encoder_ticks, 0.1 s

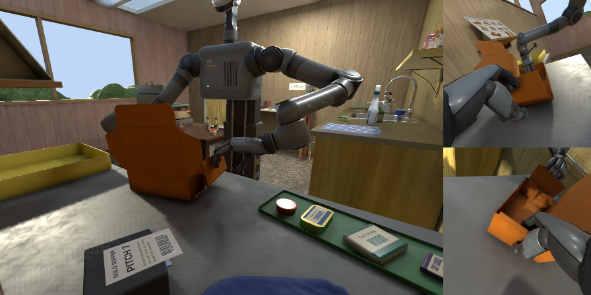R joints 25 28 -30 89 71 -83 -65, 506 -101 27, -5 -1 -100, -16 99 0, 10, tips 17 42 121, 25 68 124, 6 70 123, -15 69 120. L joints -3 71 -18 110 134 -45 -70, 442 223 112, 4 -53 -85, -47 74 -48, 50, tips 17 -13 123, 26 -78 124, 6 -81 125, -16 -81 121. Torso joints 722. Base. Camera 964 526 339, -82 -51 -27, -53 85 1
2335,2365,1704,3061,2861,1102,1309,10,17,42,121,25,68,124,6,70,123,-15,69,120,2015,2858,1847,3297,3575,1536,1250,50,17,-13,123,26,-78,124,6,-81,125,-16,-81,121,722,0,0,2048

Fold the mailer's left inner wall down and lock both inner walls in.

2335,2363,1702,3056,2861,1105,1308,0,21,64,111,24,48,117,6,66,121,-15,64,119,2073,2828,1792,3315,3550,1567,1262,52,17,-13,123,27,-81,125,6,-81,124,-16,-81,121,721,0,0,2048
